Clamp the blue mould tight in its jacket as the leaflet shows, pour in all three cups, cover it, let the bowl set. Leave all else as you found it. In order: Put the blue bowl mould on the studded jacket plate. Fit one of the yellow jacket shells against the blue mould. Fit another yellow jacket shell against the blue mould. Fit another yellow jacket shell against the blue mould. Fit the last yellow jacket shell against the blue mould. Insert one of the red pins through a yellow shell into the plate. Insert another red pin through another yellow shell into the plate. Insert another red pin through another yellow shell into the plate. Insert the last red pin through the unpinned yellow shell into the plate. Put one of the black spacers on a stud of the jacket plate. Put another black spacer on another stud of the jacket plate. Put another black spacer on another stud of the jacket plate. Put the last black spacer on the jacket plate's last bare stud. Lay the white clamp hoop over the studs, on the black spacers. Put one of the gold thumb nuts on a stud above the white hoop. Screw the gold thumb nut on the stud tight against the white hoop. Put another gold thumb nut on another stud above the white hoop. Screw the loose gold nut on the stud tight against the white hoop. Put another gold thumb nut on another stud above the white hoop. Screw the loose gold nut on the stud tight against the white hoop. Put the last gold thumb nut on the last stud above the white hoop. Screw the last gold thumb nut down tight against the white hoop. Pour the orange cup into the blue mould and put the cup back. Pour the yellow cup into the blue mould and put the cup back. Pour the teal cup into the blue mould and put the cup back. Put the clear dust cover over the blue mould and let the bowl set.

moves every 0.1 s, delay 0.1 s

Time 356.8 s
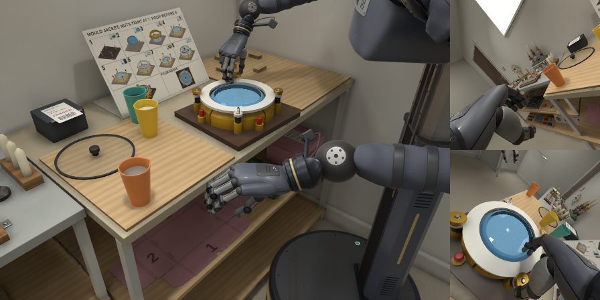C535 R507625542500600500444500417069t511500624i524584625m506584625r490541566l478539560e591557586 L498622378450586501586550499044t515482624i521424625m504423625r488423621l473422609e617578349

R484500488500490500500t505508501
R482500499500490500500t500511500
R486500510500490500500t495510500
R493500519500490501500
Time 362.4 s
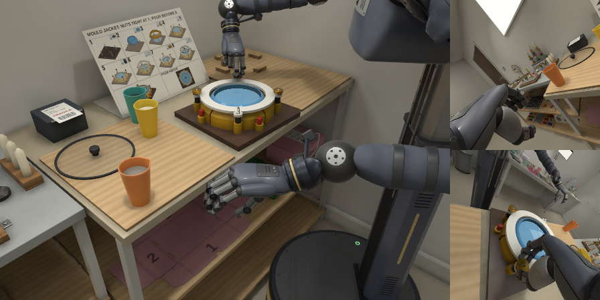C535 R508625551500600500511500401019t515529624i526561624m504563625r490542557l478542551e578563582 L498622378450587501587550499044t515482624i521424625m504423625r488423621l473422609e617578349

R500499499499526500500
R499499500499516500500
Rt509537482r500501499
hold
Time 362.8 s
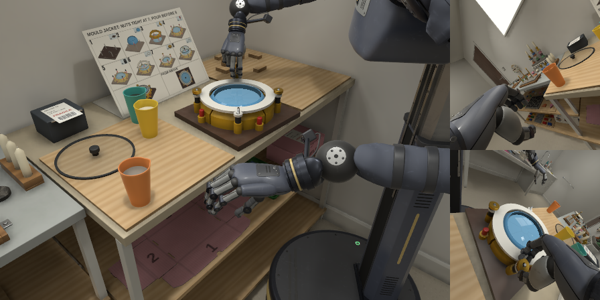C535 R509625551500600500479500402018t512529623i526560624m504564625r490542556l478542551e586560585 L498622378450586501586550499044t515482624i521424625m504423625r488423621l473422609e617578349

hold
R498500500500509500500
R497500500501517500500t511537483i495481492
R497499500501520500500
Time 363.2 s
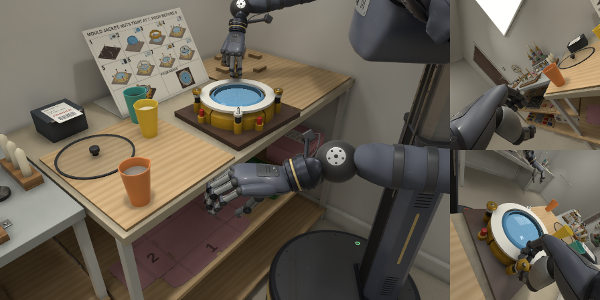C535 R508625551500600500473500404018t512529623i526560624m504564625r490543556l478542551e587559585 L498622378450586501586550499044t515482624i521424625m504423625r488423621l473422609e617578349

R497499500500520500500
R497500500500520501500
R497499500500520501500
R497499501500520500500t513538482i493481492
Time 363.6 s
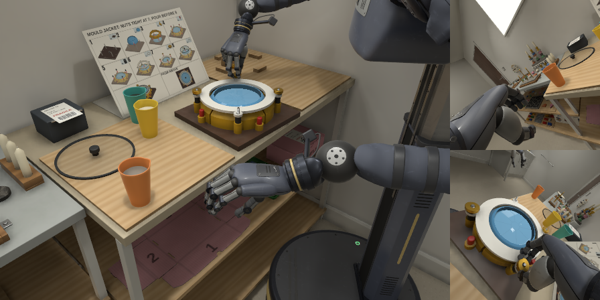C535 R508625551500600500447500415018t511529623i527559624m504564625r490543556l478542551e592555587 L498622378450586501586550499044t515482624i521424625m504423625r488423621l473422609e617578349

R497499501500520500500
R497499501500516501500t516538482
R496500503501510501500
R496500505501508501500i498484493
